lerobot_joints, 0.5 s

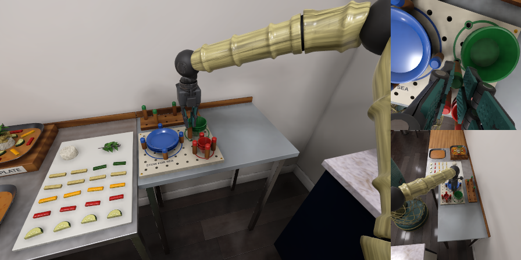R joints 124 24 56 99 -60 -69 50, 739 -25 111, 0 0 -100, 17 -99 0, 15. Torso joints 568. Base. Head -4 39. Camera 136 -6 550, 77 -5 -63, -7 -100 0
{"j1.pos": 124.3, "j2.pos": 23.7, "j3.pos": 55.7, "j4.pos": 99.1, "j5.pos": -60.1, "j6.pos": -69.3, "j7.pos": 50.2, "grip.pos": 14, "t1.pos": 568.5, "forward.pos": 0.0, "left.pos": 0.0, "turn_left.pos": 0.0, "pan.pos": -4.0, "tilt.pos": 39.0}

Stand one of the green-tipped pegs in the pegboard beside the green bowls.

{"j1.pos": 123.9, "j2.pos": 23.6, "j3.pos": 55.3, "j4.pos": 98.7, "j5.pos": -60.3, "j6.pos": -68.9, "j7.pos": 49.9, "grip.pos": 0, "t1.pos": 568.5, "forward.pos": 0.1, "left.pos": 0.0, "turn_left.pos": 0.0, "pan.pos": -4.1, "tilt.pos": 39.0}
